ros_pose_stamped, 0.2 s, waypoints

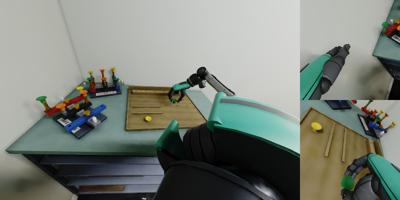R 249 -626 939, 0 2 -100, 92 40 1, 28, tips 15 25 124, 24 67 126, 7 68 125, -10 42 58, -22 41 52. L 392 125 1190, 0 1 -100, -100 0 0, 29, tips 55 -104 74, 27 -143 97, 4 -154 102, -18 -145 97, -40 -121 88. Base. Head -55 31. Camera 110 -74 1304, 41 -70 -58, -81 -57 11
right_pose: {position: {x: 0.2487, y: -0.6260, z: 0.9393}, orientation: {x: -0.548, y: -0.837, z: -0.007, w: 0.003}}
right_gripper: {position: 0.0276}
right_thumb: {thumb_x: 0.0151, thumb_y: 0.0248, thumb_z: 0.1244}
right_index: {index_x: 0.0242, index_y: 0.0668, index_z: 0.1256}
right_middle: {middle_x: 0.0065, middle_y: 0.0679, middle_z: 0.1252}
right_ring: {ring_x: -0.0103, ring_y: 0.0420, ring_z: 0.0576}
right_little: {little_x: -0.0218, little_y: 0.0410, little_z: 0.0524}
left_pose: {position: {x: 0.3915, y: 0.1254, z: 1.1898}, orientation: {x: -0.708, y: 0.706, z: 0.002, w: 0.004}}
left_gripper: {position: 0.0294}
left_thumb: {thumb_x: 0.0553, thumb_y: -0.1040, thumb_z: 0.0740}
left_index: {index_x: 0.0269, index_y: -0.1434, index_z: 0.0969}
left_middle: {middle_x: 0.0043, middle_y: -0.1535, middle_z: 0.1019}
left_ring: {ring_x: -0.0176, ring_y: -0.1450, ring_z: 0.0972}
left_little: {little_x: -0.0397, little_y: -0.1208, little_z: 0.0880}
base: {forward: 0.0000, left: 0.0000, turn_left: 0.000}
head: {pan: -0.961, tilt: 0.550}

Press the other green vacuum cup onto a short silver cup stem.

right_pose: {position: {x: 0.2878, y: -0.7055, z: 0.9568}, orientation: {x: -0.666, y: -0.746, z: -0.001, w: 0.004}}
right_gripper: {position: 0.0126}
right_thumb: {thumb_x: 0.0152, thumb_y: 0.0324, thumb_z: 0.1241}
right_index: {index_x: 0.0239, index_y: 0.0634, index_z: 0.1252}
right_middle: {middle_x: 0.0064, middle_y: 0.0657, middle_z: 0.1243}
right_ring: {ring_x: -0.0105, ring_y: 0.0422, ring_z: 0.0573}
right_little: {little_x: -0.0215, little_y: 0.0410, little_z: 0.0524}
left_pose: {position: {x: 0.3916, y: 0.1257, z: 1.1901}, orientation: {x: -0.707, y: 0.707, z: 0.002, w: 0.004}}
left_gripper: {position: 0.0289}
left_thumb: {thumb_x: 0.0554, thumb_y: -0.1040, thumb_z: 0.0740}
left_index: {index_x: 0.0266, index_y: -0.1427, index_z: 0.0975}
left_middle: {middle_x: 0.0043, middle_y: -0.1527, middle_z: 0.1027}
left_ring: {ring_x: -0.0176, ring_y: -0.1447, ring_z: 0.0969}
left_little: {little_x: -0.0402, little_y: -0.1230, little_z: 0.0848}
base: {forward: -0.0001, left: -0.0001, turn_left: 0.000}
